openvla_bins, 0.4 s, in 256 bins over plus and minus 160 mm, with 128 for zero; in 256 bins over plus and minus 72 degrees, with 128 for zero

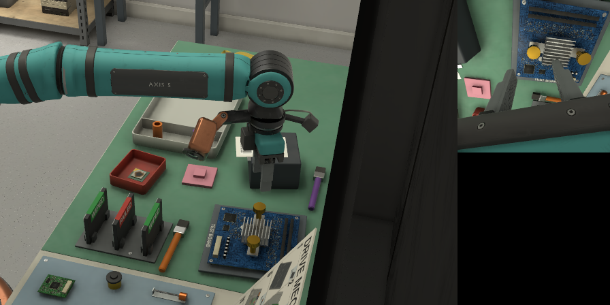R 66 46 1463, -4 80 60, 21 59 -78, 50. Camera 1056, 3 -80 -60

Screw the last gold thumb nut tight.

129 119 121 128 128 128 117
